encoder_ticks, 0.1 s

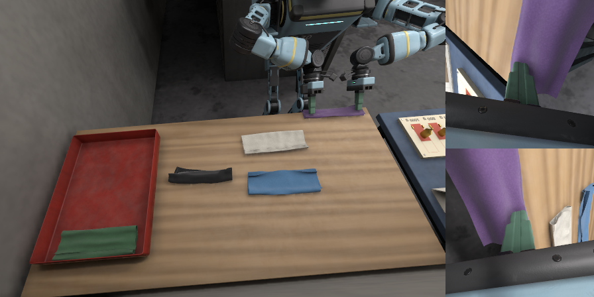R joints 140 30 -118 128 -136 77 21, 529 -112 871, 72 -1 -70, 70 -2 72, 0. L joints 132 30 -110 126 -139 81 15, 535 94 870, 73 -2 -69, -69 1 -73, 0. Torso joints 328. Base. Camera 1096 -532 1597, -51 2 -86, 10 99 -4
3643,2386,711,3502,501,2921,2289,0,3553,2386,801,3476,470,2968,2216,0,328,0,0,2048

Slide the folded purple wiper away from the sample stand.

3635,2383,706,3499,491,2920,2293,1,3555,2383,790,3474,465,2961,2224,0,328,0,0,2048
